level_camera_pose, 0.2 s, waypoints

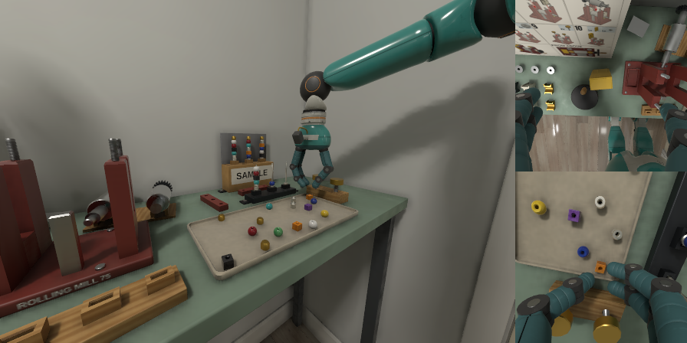R 140 111 446, 0 100 0, -76 0 65, 13, tips 0 -16 145, 12 15 147, -12 14 146. L -421 -136 124, 0 100 0, 83 0 56, 126, tips 0 75 145, 12 -74 147, -12 -74 147. Base. Head -34 10. Camera 943, 0 18 98, 100 0 0
R535528362500600500424500565013t500500500i500500500m500500500 L395466281500600500583500556126t500500500i500500500m500500500 B500500500 E500500

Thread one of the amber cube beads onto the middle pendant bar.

R535531362500600500424500564012
